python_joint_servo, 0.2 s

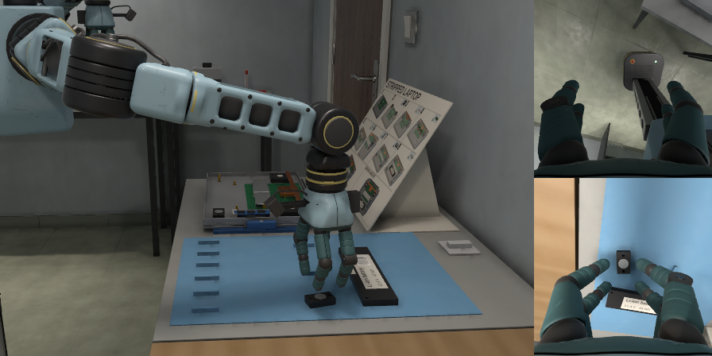R joints 38 88 -53 80 -89 76 90, 393 -579 52, 0 0 -100, 14 99 0, 33, tips 19 -25 131, 19 25 131, -19 25 132, -19 -25 131. L joints 120 75 -76 144 -49 107 -13, 239 222 307, 0 0 -100, 0 -100 0, 112, tips 19 66 131, 19 -66 131, -19 -66 131, -19 66 131. Torso joints 677. Base. Camera -30 -1238 427, 43 86 -28, 90 -44 0
right.servo_j([0.670, 1.531, -0.917, 1.402, -1.560, 1.323, 1.573])
right.gripper.move(0.033)
right.move_thumb(0.019, -0.025, 0.131)
right.move_index(0.019, 0.025, 0.131)
right.move_middle(-0.019, 0.025, 0.132)
right.move_ring(-0.019, -0.025, 0.131)
left.servo_j([2.098, 1.312, -1.319, 2.514, -0.848, 1.876, -0.235])
left.gripper.move(0.112)
left.move_thumb(0.019, 0.066, 0.131)
left.move_index(0.019, -0.066, 0.131)
left.move_middle(-0.019, -0.066, 0.131)
left.move_ring(-0.019, 0.066, 0.131)
torso.move(0.677)
base.move(0.000, 0.000, 0.000)

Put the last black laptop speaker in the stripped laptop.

right.servo_j([0.637, 1.508, -0.941, 1.388, -1.566, 1.265, 1.576])
right.move_index(0.019, 0.024, 0.131)
right.move_middle(-0.019, 0.025, 0.131)
